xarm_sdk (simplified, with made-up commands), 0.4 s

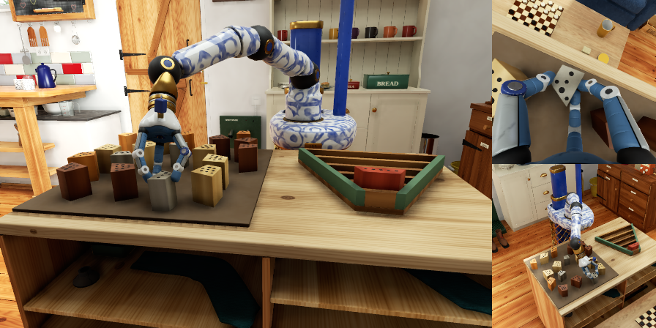R 761 -292 69, 59 11 -80, -3 -99 -16, 28, tips 0 -40 147, 10 8 147, -10 8 147. Base. Camera 1318 -7 285, -94 -17 -30, -17 99 -2
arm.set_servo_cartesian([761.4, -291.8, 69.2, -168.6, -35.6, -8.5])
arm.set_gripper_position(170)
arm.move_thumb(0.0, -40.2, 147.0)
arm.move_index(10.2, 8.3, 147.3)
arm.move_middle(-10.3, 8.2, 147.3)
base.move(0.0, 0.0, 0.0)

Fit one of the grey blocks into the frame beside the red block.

arm.set_servo_cartesian([761.3, -292.1, 79.0, -168.6, -35.5, -8.4])
arm.set_gripper_position(79)
arm.move_thumb(0.0, -24.6, 143.6)
arm.move_index(10.2, -1.7, 145.3)
arm.move_middle(-11.3, -1.8, 146.2)
base.move(0.0, 0.1, 0.0)
